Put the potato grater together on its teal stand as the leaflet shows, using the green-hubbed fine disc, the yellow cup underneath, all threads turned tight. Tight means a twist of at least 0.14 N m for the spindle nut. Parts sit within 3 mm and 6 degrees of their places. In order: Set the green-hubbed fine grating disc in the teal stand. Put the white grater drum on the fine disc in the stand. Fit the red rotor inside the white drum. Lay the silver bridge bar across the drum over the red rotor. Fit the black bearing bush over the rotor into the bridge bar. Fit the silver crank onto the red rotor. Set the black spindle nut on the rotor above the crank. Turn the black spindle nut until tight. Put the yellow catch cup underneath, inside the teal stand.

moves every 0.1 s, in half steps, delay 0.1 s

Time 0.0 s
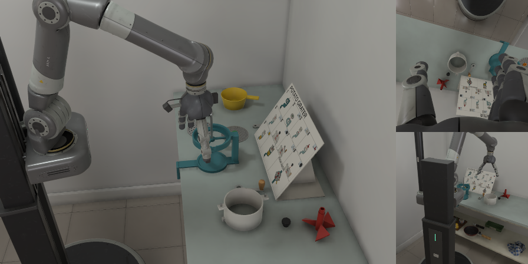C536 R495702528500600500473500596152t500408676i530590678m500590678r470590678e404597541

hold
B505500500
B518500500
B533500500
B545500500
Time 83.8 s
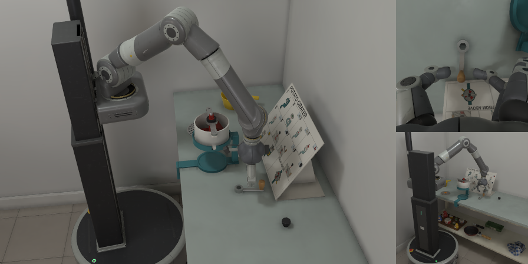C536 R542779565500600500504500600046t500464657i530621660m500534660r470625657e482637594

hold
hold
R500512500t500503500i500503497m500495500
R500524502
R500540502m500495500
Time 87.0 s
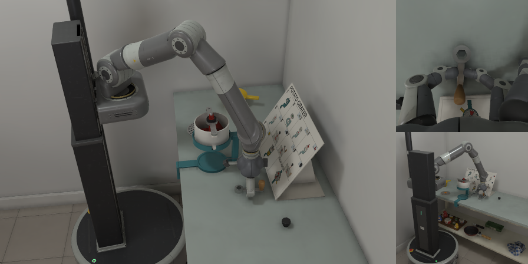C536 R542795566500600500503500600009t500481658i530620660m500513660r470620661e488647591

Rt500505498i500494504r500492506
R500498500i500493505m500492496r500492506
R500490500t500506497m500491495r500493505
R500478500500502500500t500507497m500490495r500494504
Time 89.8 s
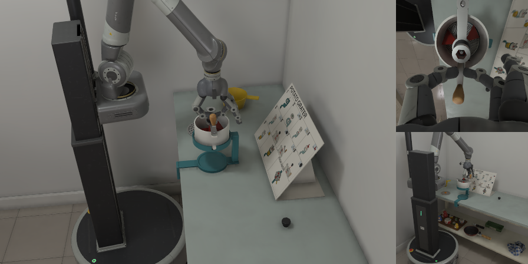C536 R508732599500600500600500508008t500481659i530595676m500512660r470595676e438600629

hold
hold
R502502500500498500500
R502506500500496500500
R500510500
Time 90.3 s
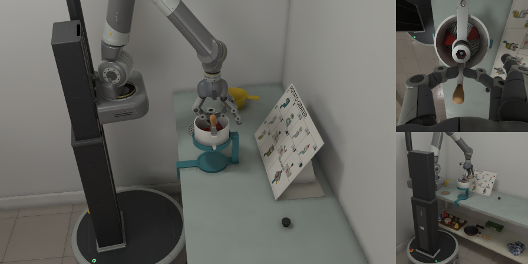C536 R509732599500600501600500509008t500481659i530595676m500512660r470595676e439601629

R500512500
R500514500
R500516500498498500500
R500514500
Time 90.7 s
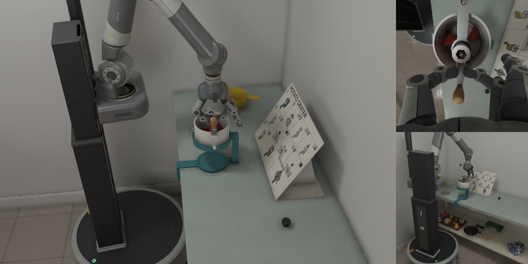C536 R509735598500600500600500510008t500481659i530595676m500512660r470595676e441601629

R500508500500498500500
R500504500
R500502500
R500502500
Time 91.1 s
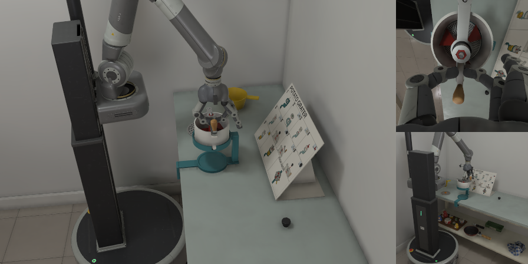C536 R509737598500600500599500511008t500481659i530595676m500512660r470595676e442602628

hold
hold
Rt500507496m500490495
Rt500500499m500499500
Rt500498500m500501500
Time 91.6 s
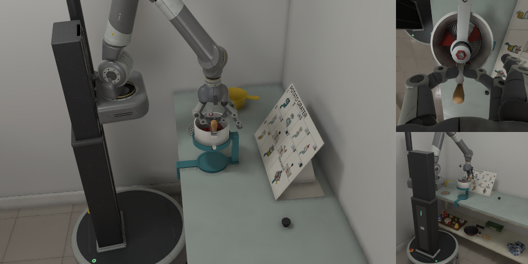C536 R509737598500600500599500511008t500481659i530595676m500512660r470595676e442602628

Rt500497500m500503500
Rt500495500m500505499
Rt500491500i500512494m500512500r500512494
Ri500517491m500512500r500519489
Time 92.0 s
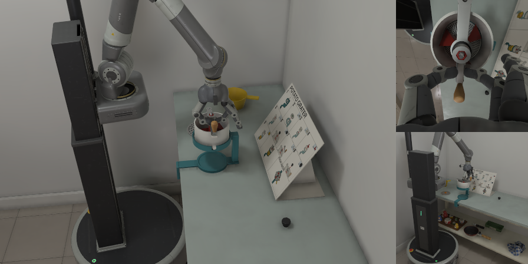C536 R509737598500600500599500511015t500478659i530595676m500516660r470595676e442602628

Ri500517490r500523486
Ri500516489r500516489
Ri500514489r500511491
Rr500505495
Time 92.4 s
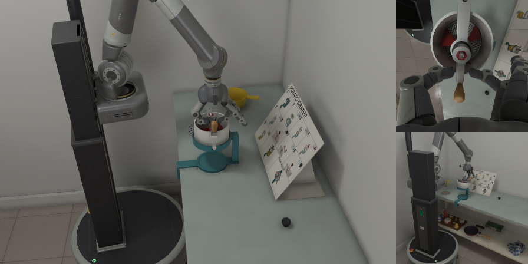C536 R509737598500600500599500511032t500471658i530616664m500526660r470619662e442602629

Ri500506495
R500492500r500505496
R500480500i500502499
R500472500
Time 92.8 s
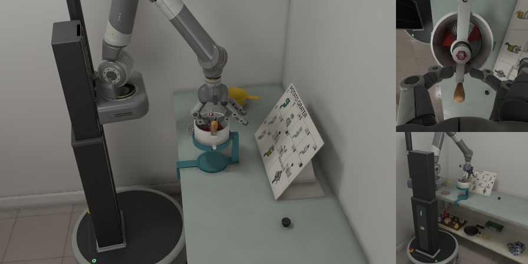C536 R509736598500600500599500511032t500471658i530624657m500526660r470620662e441601629

R500474500r500504496
R500482500
R500492500i500501499
Rr500504496
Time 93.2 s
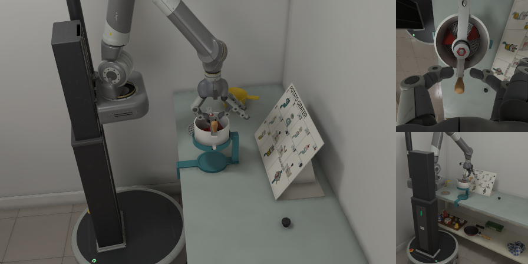C536 R509731599500600500599500511032t500471658i530623658m500526660r470621660e438600629

hold
R500500500i500502498
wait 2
Rt500498502i500501499m500503502r500503497
Rt500485513i500493505m500516512r500495504
Rt500465520i500482513m500539520r500484511
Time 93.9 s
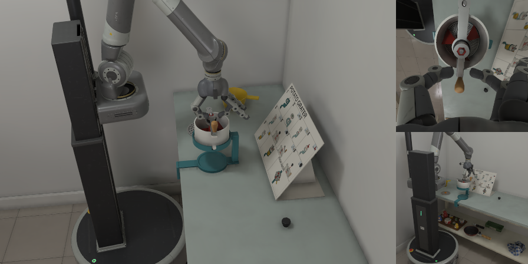C536 R509731598500600500599500511035t500470660i530622659m500528662r470621661e438600629

Rt500446516i500474516m500549516r500476515
Rt500451506i500479511m500543506r500482510
hold
Rt500485496m500515497
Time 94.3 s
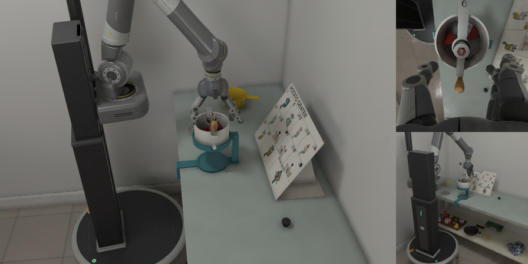C536 R509731598500600500599500511140t500417679i530593679m500580680r470595678e438600629

Rt500494498i500499499r500496500
Rm500505499r500496501
R500494500t500506500i500491500m500491500r500488501
R500482498t500512500i500488500m500488500r500487500
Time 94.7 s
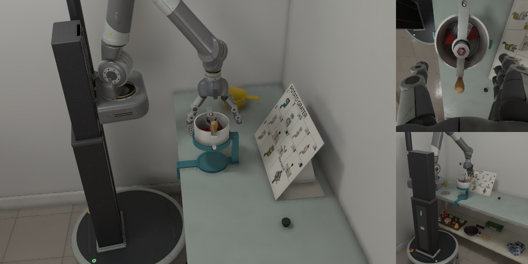C536 R509731598500600500599500511152t500408676i530590678m500590678r470591678e437600629

R502466488500496500500i500489500m500489500r500489500
R505452468500490500500t500509499i500490499m500490499r500489499
R512450442500484500500t500507500i500489500m500489500r500489500
R522458417500476500500t500507500i500489500m500489500r500489500
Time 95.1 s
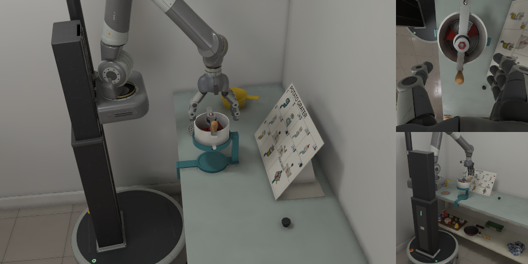C536 R510723593500600500599500517130t500421676i530575678m500574678r470574678e435600629

R532478407498472500500t500507500i500488500m500488500r500488500
R542502405496472498500t500507499i500489500m500488500r500488500
R550522411494474498500t500507499i500489500m500488500r500488500
R556536415492478498500t500508499i500488500m500488500r500488500
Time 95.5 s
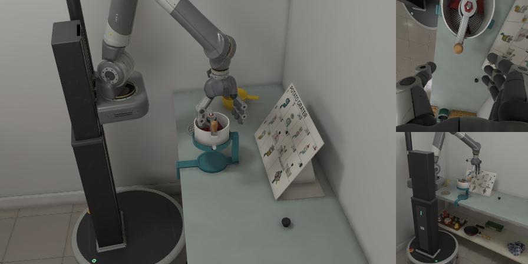C536 R517720573501600499593500537107t500429676i530561678m500560678r470560678e448604622

R560548420492478496500t500509500i500488500m500488500r500488500
R560556426492478494500t500510500i500488500m500488500r500488500
R560558430490480492500t500511500i500488500m500488500r500488500
R560560432490482492500t500511500i500488500m500488500r500488500
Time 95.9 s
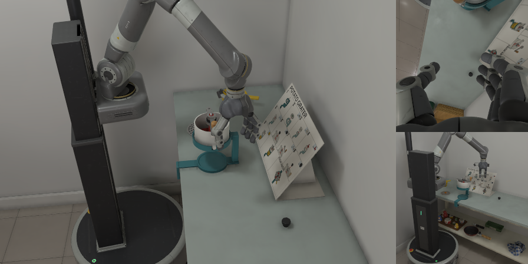C536 R531730555503600494585500552084t500439676i530547678m500546678r470546678e463613612

R562564434492482494500t500511500i500488500m500489500r500489500
R562566434492482494500t500512500i500495500m500495500r500495500
R564568440494482492500t500512500i500495500m500496500r500496500
R565568442494484492500t500512500
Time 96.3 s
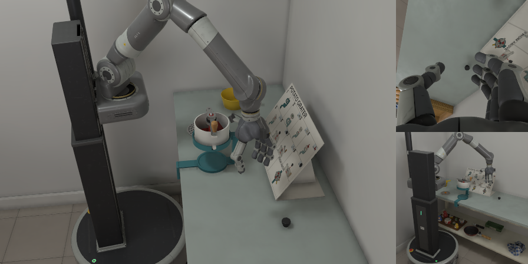C536 R544745540508599490577501564061t500451676i530536678m500535678r470535678e476627601

R567570442494484494500t500512500
R571574444496484496500t500507499i500495499m500495499r500495499
R569572452498486496500t500503500i500499500m500499500r500499500
R561568458498490496500t500506498i500497499m500497499r500497499
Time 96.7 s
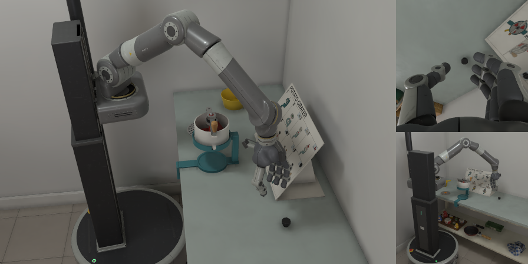C536 R559761528511599489569501572046t500462676i530532678m500532678r470532678e486646590

R553560469498492496500t500502500i500502500m500502500r500502500
R541552477498494496500
R526540487500496498500
R512528496
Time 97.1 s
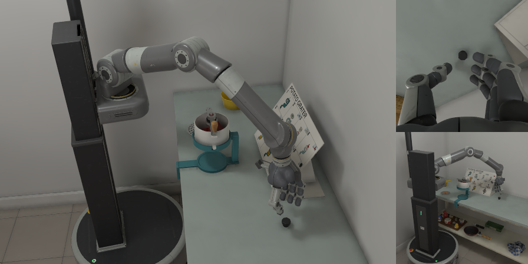C536 R569773521513599489565500576045t500465675i530533678m500533678r470533678e492663584

R504516502498500498500
R502506502
hold
hold
